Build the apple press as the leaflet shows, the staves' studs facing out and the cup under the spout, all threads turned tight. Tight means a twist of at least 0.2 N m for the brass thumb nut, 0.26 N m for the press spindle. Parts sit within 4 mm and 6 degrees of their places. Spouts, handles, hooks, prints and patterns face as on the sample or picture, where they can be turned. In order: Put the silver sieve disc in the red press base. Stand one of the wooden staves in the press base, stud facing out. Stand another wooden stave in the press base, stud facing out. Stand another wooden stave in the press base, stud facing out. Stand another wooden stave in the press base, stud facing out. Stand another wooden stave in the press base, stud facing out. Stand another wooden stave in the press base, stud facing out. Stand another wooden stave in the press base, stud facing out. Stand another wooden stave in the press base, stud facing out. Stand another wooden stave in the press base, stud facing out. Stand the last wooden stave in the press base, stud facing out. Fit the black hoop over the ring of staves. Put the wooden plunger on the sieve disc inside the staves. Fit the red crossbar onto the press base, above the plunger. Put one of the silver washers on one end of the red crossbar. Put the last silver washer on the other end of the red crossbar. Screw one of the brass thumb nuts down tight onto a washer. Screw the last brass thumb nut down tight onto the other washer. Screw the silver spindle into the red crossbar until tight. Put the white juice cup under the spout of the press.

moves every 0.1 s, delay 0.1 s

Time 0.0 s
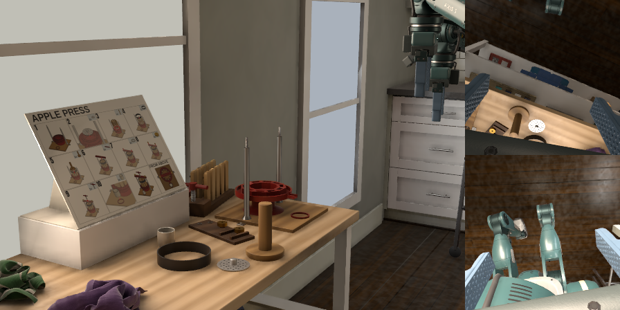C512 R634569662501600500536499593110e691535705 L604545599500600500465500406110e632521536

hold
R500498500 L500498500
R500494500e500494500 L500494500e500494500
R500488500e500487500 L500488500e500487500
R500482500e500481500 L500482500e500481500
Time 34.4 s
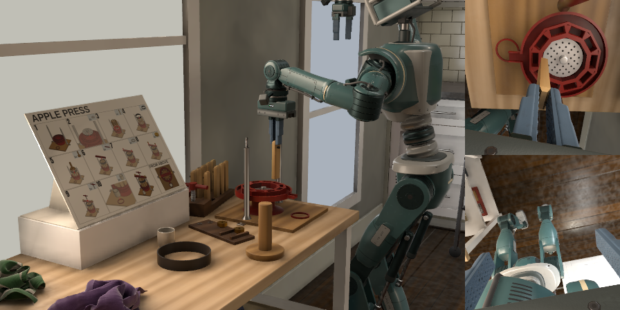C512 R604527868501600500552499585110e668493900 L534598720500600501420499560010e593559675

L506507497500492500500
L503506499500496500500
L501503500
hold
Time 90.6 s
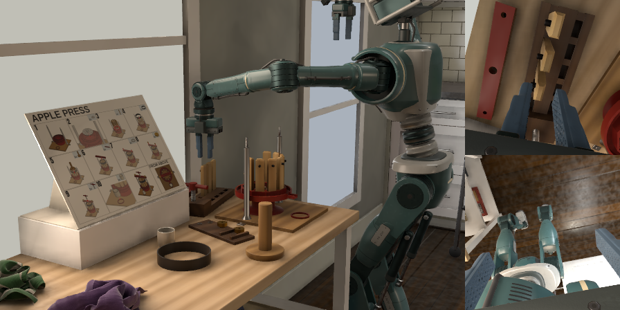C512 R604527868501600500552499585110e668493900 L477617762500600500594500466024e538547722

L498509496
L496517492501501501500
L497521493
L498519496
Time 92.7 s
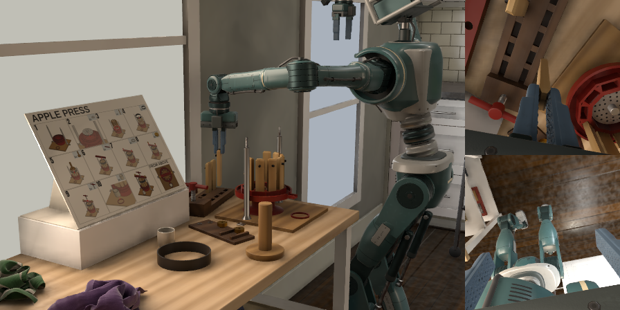C512 R604527868501600500552499585110e668492900 L493608743498600500599502488010e553546697

L537481463500485499500
L535483464500486499500
L527492473500489499500
L517501483500493500500
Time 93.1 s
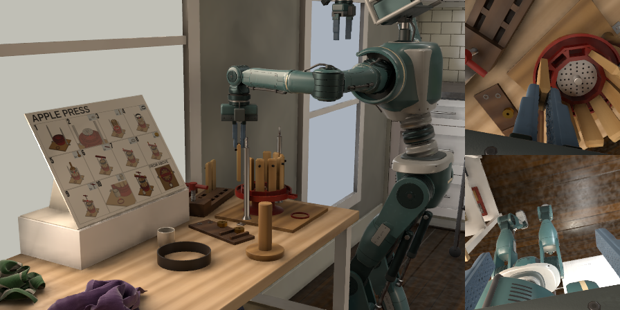C512 R604527868501600500552499586110e668492900 L506602730498600501600501506010e566549686

L508504492
hold
hold
L500504497499500499500
L501509494
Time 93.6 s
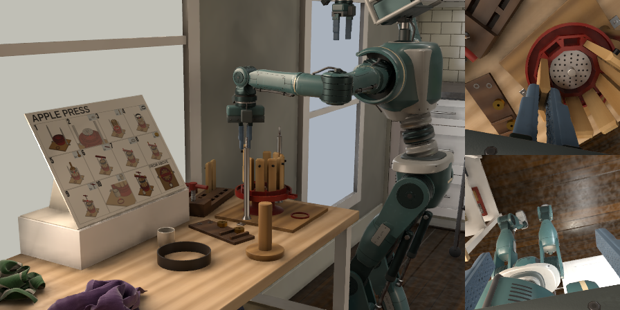C512 R604527868501600500552499585110e668492900 L510603727499600501600501510010e571551683

L501511495
L501510498
L500510500
L500512499
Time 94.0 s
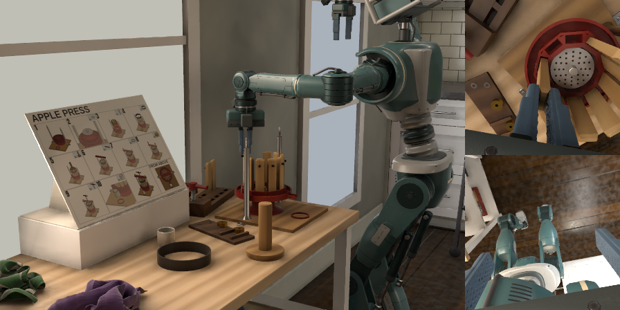C512 R604527868501600500552499585110e668492900 L510606726499600500600501510010e572552683

L500510499
L500506499
L500503499
hold
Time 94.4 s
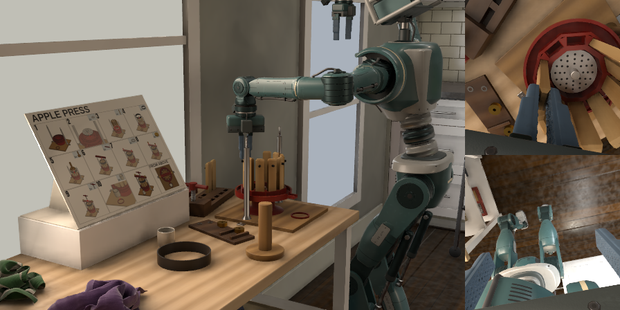C512 R604527868501600500552499585110e668492900 L510610726499600501600501510010e572552683

hold
hold
L500500499499500500511
hold
hold
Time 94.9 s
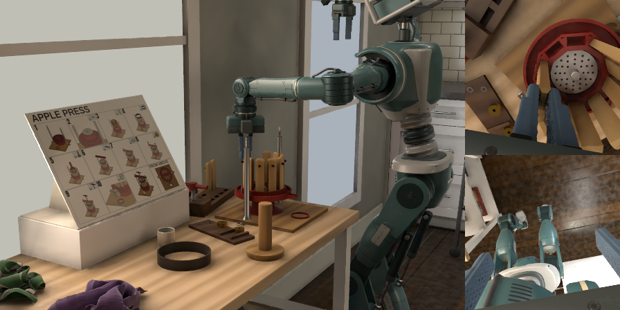C512 R604527868501600500552499586110e668492900 L510611726499600500600501510015e572552683

hold
L500494502
L499484503
L492483512500503500500
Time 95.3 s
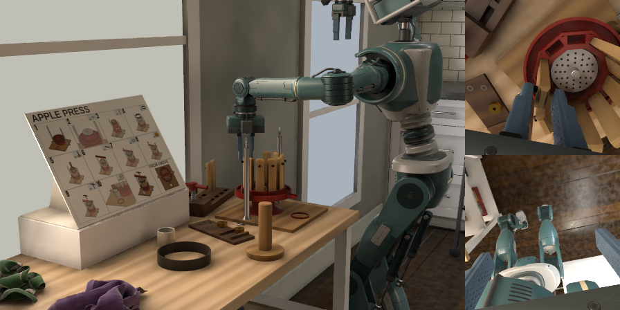C512 R604527868501600500552499586110e668492900 L510609726499600500600501510021e571551683

L483491527500507499500
L476501538500510499500
L474508542500512500500
L474511542500512500503e466488534
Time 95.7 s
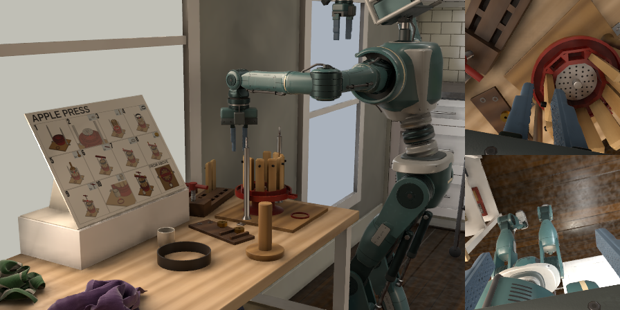C512 R604527868501600500552499585110e668492900 L502606737500600500600500499021e559548692

L475511542500512500500e467489536
L474510541500511500500e469493539
L475513542500511500500e471496542
L474512541500511501500
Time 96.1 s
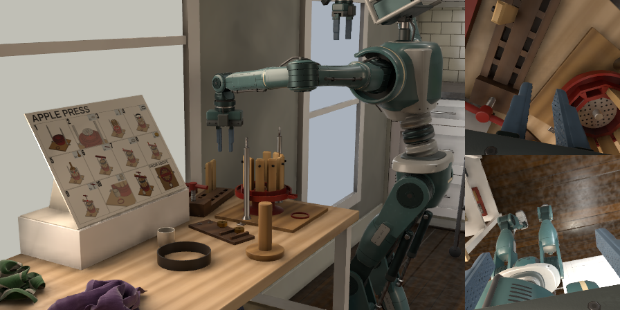C512 R604527868501600500552499586110e668492900 L491611755501600499598499482024e545544709

L475510540500511501500
L480510533500509500500
L486511523500507500500
L492509513
